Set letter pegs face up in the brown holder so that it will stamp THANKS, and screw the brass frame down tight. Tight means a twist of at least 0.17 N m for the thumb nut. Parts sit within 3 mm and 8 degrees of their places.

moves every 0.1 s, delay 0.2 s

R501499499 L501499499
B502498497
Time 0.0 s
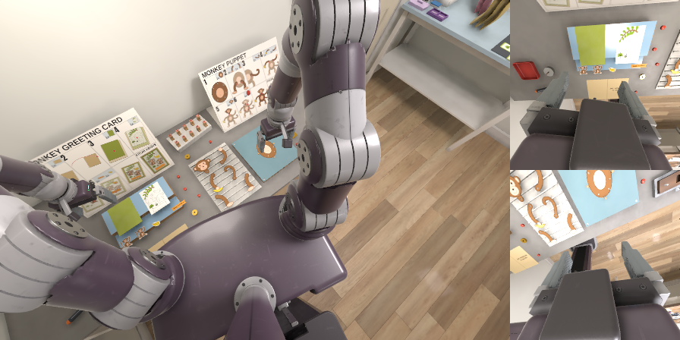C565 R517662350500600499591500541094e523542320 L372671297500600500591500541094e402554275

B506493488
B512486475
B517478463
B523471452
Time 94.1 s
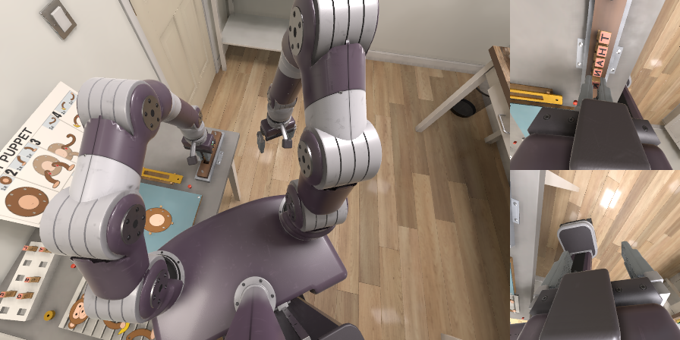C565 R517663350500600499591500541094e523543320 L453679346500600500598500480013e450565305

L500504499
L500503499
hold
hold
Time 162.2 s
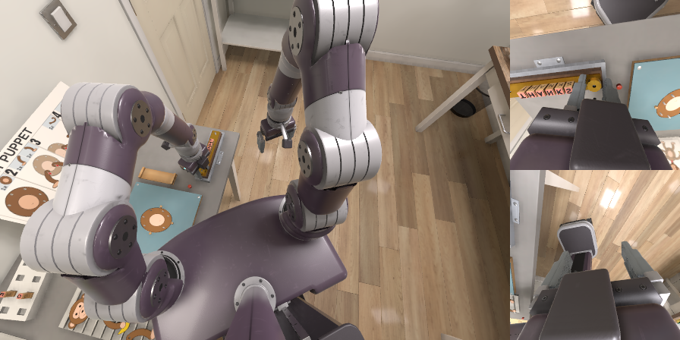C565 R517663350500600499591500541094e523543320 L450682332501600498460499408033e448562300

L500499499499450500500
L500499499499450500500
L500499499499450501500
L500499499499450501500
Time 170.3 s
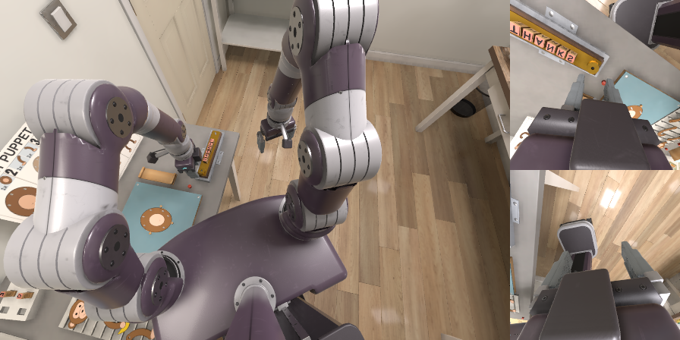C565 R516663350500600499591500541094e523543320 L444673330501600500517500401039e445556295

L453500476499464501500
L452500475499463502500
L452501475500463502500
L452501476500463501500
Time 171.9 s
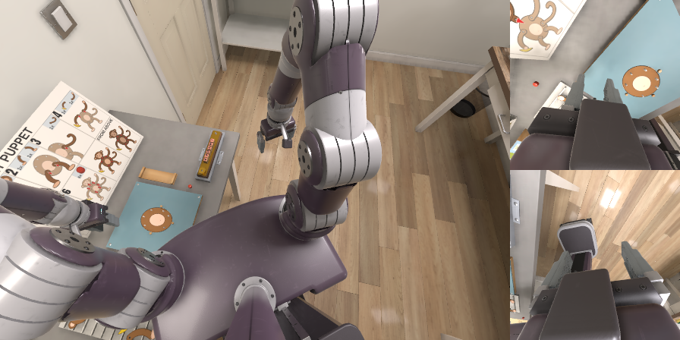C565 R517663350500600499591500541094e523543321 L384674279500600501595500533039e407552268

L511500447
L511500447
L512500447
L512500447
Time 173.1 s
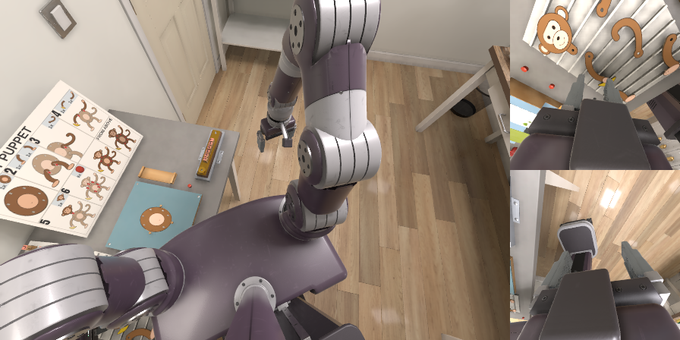C565 R517662350500600499591500541094e523542321 L397674216499600501595500532039e413549225

L511500447
L510500450
L510500456
L507499468
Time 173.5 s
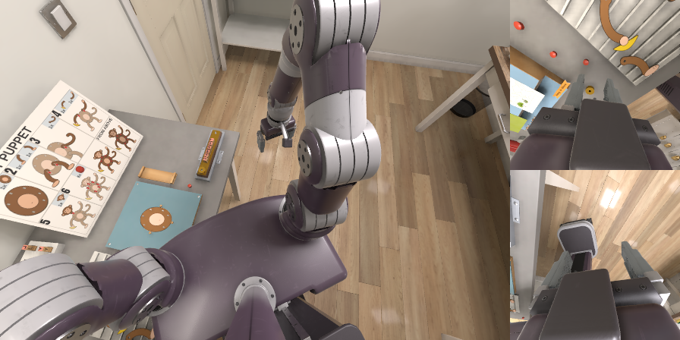C565 R517662350500600499591500541094e523542321 L402674191499600502594500533039e418551212

L504499481
L502500491
hold
hold
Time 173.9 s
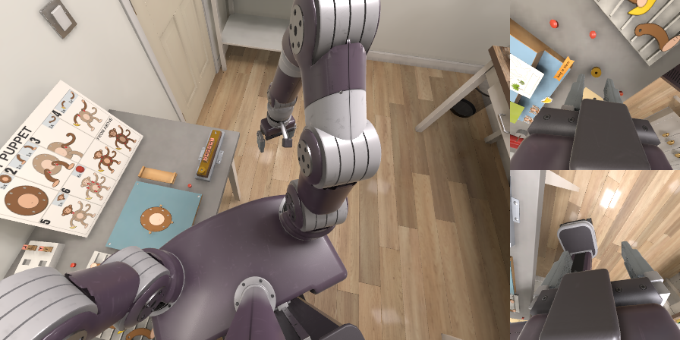C565 R517662351500600499591500541094e523542321 L405674179499600501595500533039e421553205

hold
hold
hold
L500499502
hold
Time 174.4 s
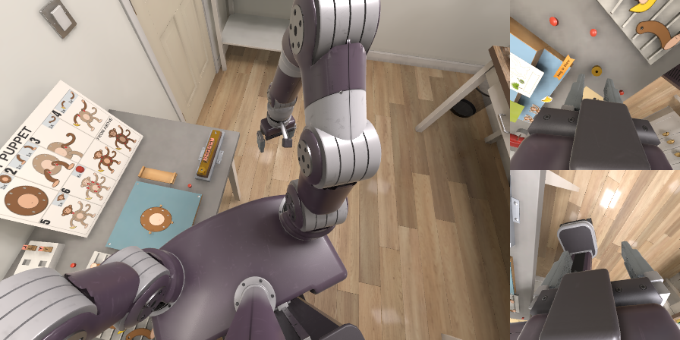C565 R517662350500600499591500541094e523542321 L405674179500600500595500533039e421554205

hold
hold
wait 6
L502510500
L503520500
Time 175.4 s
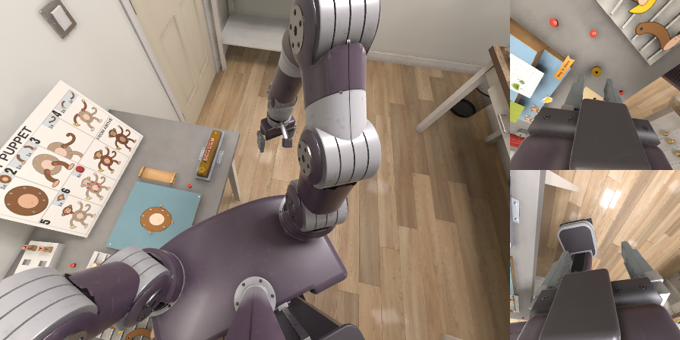C565 R517662350500600499591500541094e523542321 L405674179500600500595500533039e421554205

L503524500
L503523500
L502517500
L501511500
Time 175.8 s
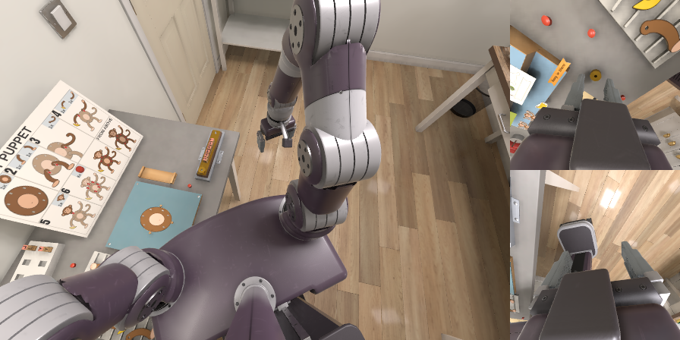C565 R517662350500600499591500541094e523542321 L406681179500600501595500532039e419559201

L501508501
L501508501
hold
hold
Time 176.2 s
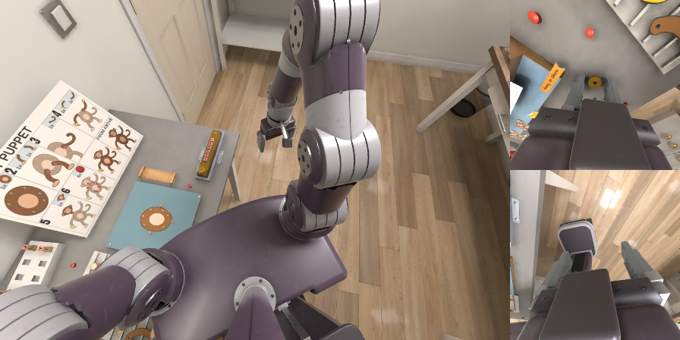C565 R517662350500600499591500541094e523542321 L406687179500600500595500532039e417564198

hold
L500499501500500500461
hold
hold
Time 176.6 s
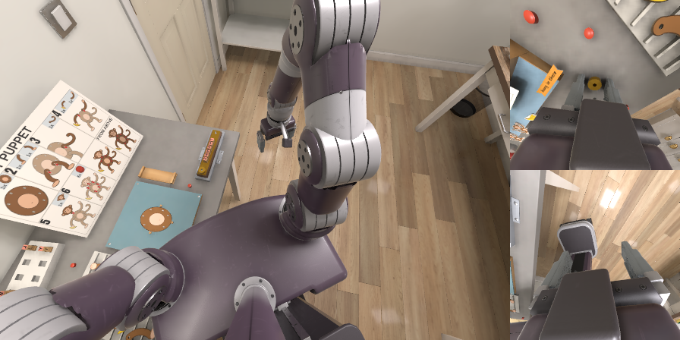C565 R517662350500600499591500541094e523542321 L406689179500600500595500533039e417565197

hold
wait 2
L501481500
L501464501
L500459504
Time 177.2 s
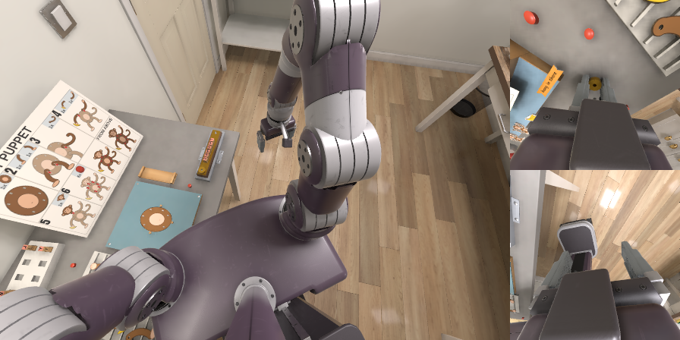C565 R517662350500600499591500541094e523542321 L406688179500600501595500532024e417565197

L499465508
L497479517500499499500
L494491527500497499500
L490497540501496500500
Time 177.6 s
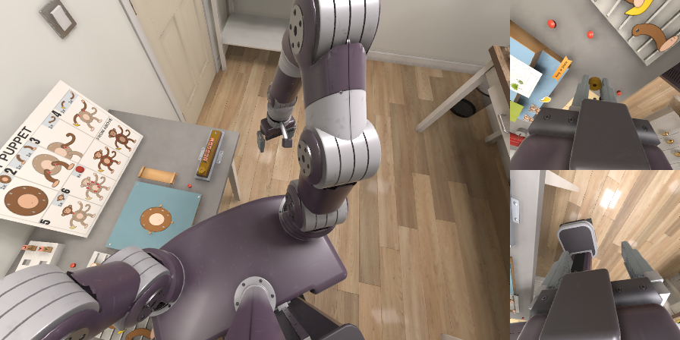C565 R517662350500600499591500541094e523542321 L406672181499600499594501533024e421553206

L487499550501496501500
L487499555501496500500
L488499555501496500500
L488500555501496501500
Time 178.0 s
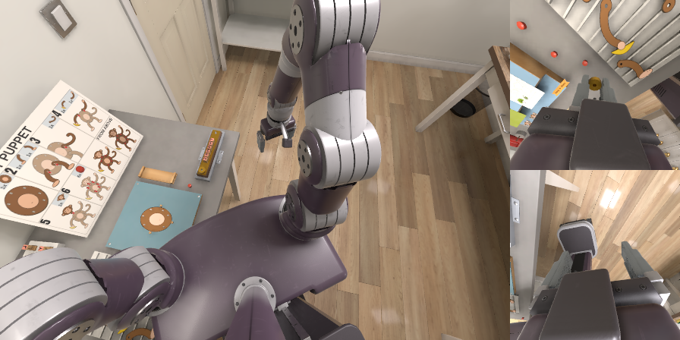C565 R517662350500600499591500541094e523542321 L401672199500600499592500538024e419549216

L487500555501496501500
L487499555502496500500
L487499555502496500500
L487500555502496500500
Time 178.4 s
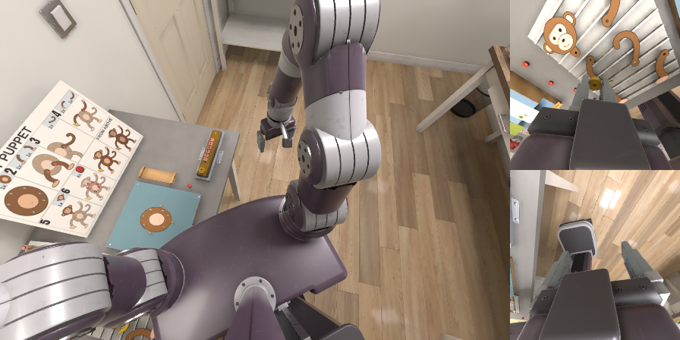C565 R517662350500600499591500541094e523542321 L395671222500600498590501544024e414547229

L487500556502495501500
L487499556501495501500
L487499555501496500500
L489499555502496500500
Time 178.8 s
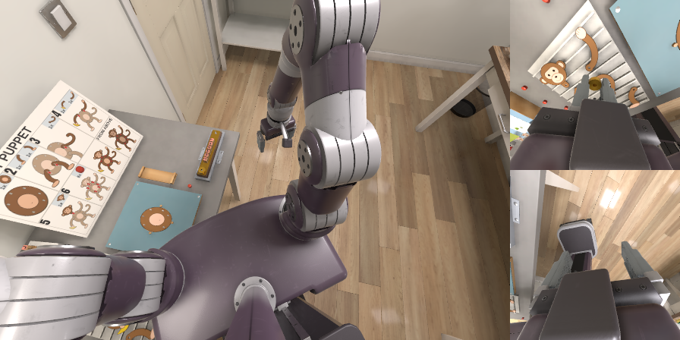C565 R517662350501600499591500541094e523542320 L389672245500600498587501550024e410547243

L492499556502496500500
L501499555502495500500
L513500553502495500500
L524499550502496500500
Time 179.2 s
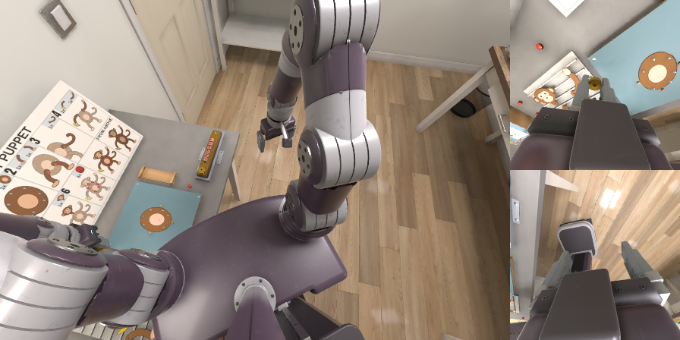C565 R517662350501600499591500541094e523542320 L384671268500600498584501555024e408549258

L531499547502496499500
L534499545502495499500
L535499544501495499500
L536499544501496499500
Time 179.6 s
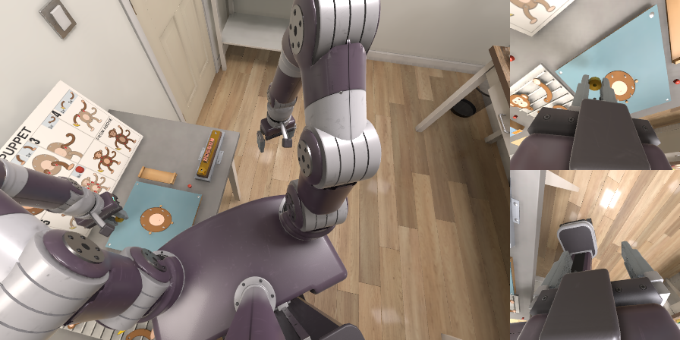C565 R517662350501600499591500541094e523542320 L394672289500600499580501561024e413549270

L536499544501496499500
L535499544502496499500
L535499544502496499500
L535499544501496499500
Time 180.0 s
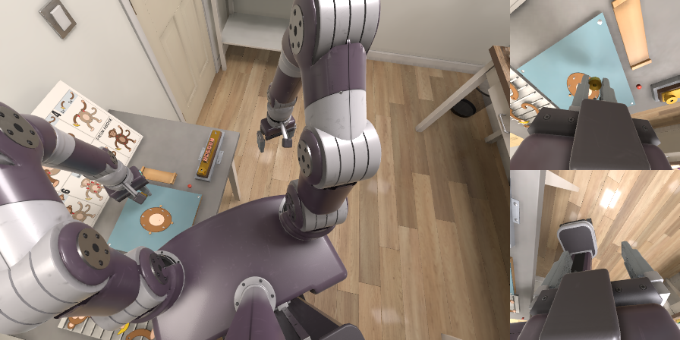C565 R517662350501600499591500541094e523542320 L409671308499600499575502566024e423550281

L535499544501496499500
L535499544501495499500
L535499545501495499500
L535499544501496499500
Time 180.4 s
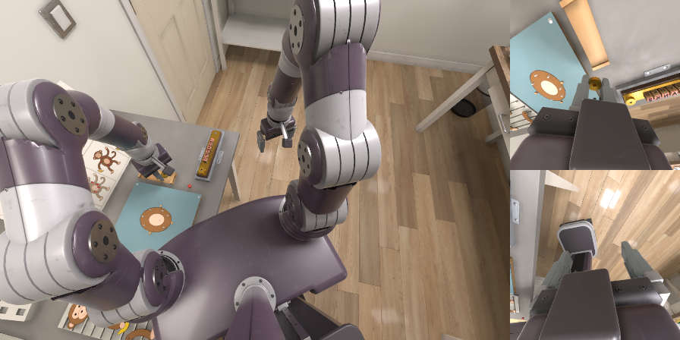C565 R517662350500600499591500541094e523542320 L423671327499600499571501570024e432554291

L535499544501496499500
L535499544501496499500
L535499544501496499500
L535499544502496500500
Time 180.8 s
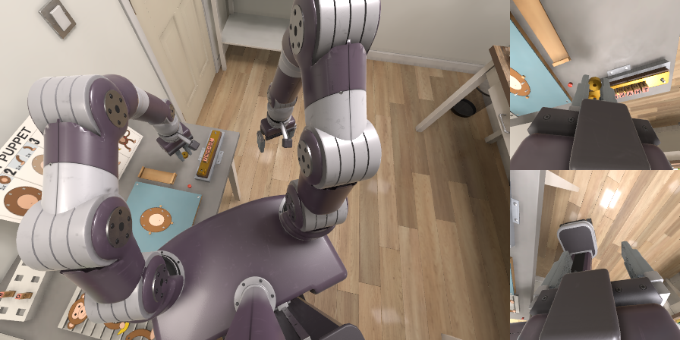C565 R517662350500600499591500541094e523542320 L436671344500600499567501574024e440559301

L534500544502496500500
L532501541501496499500
L529503536501496499500
L520508525
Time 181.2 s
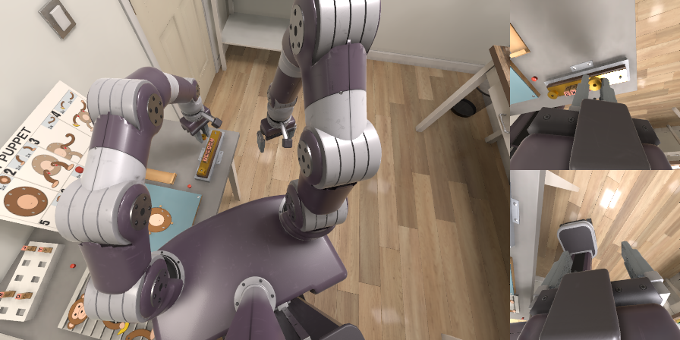C565 R517662350500600499591500541094e523542320 L452672365499600499562501579024e448569310

L510513512
L504510504
hold
hold
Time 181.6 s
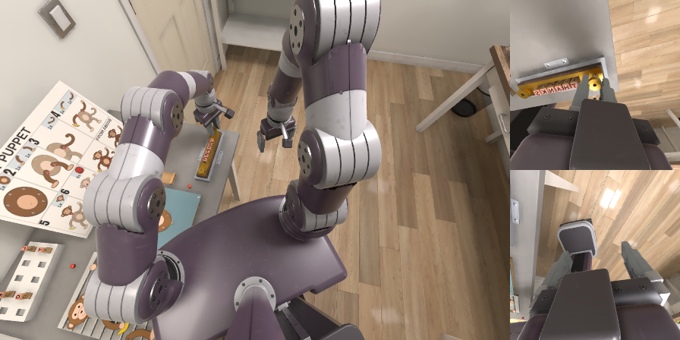C565 R517662350500600499591500541094e523542319 L459676374500600499559501580024e452580316

hold
hold
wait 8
L499499497
hold
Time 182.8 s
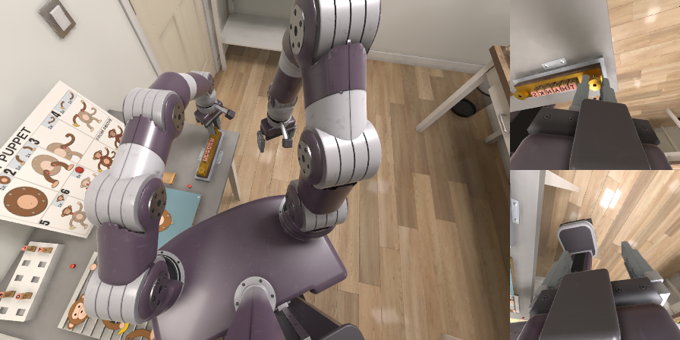C565 R517662350500600499591500541094e523542320 L459676375500600500560500580024e453581316

hold
L499498499
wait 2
L500500499
L499502499
